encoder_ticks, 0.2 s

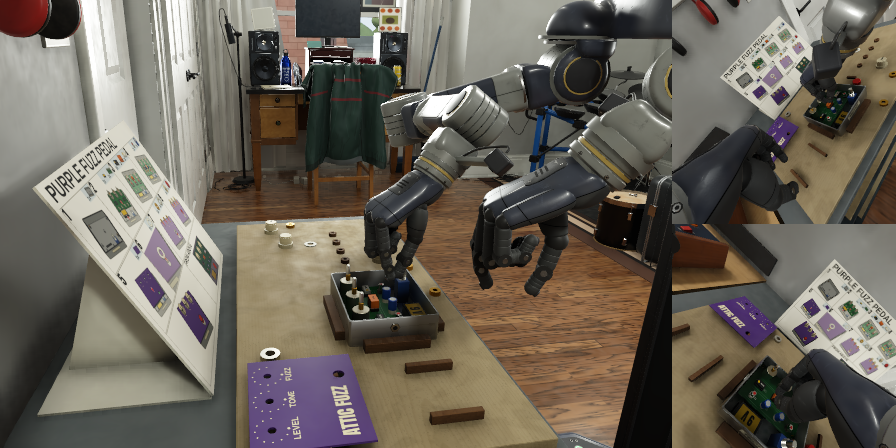R joints 12 73 -85 100 36 -88 74, 473 43 98, 3 1 -100, 98 17 3, 0, tips 14 40 124, 18 52 126, 7 44 71, -10 41 64, -22 40 58. L joints 75 63 -66 126 69 -87 15, 404 228 168, 2 -2 -100, -91 40 -2, 18, tips 15 -24 125, 15 -70 126, 6 -44 74, -10 -40 66, -21 -39 60. Torso joints 485. Base. Camera 669 680 405, -17 -93 -34, -99 17 1
2188,2876,1084,3189,2462,1052,2894,0,14,40,124,18,52,126,7,44,71,-10,41,64,-22,40,58,2905,2767,1294,3483,2829,1061,2221,18,15,-24,125,15,-70,126,6,-44,74,-10,-40,66,-21,-39,60,485,0,0,2048

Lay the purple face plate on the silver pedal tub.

2170,2883,1110,3144,2475,1063,2885,23,15,17,124,16,76,126,7,44,74,-10,41,65,-21,39,58,2861,2775,1305,3401,2809,1077,2231,27,15,-18,125,15,-77,126,6,-44,74,-10,-40,66,-21,-39,59,485,0,0,2048
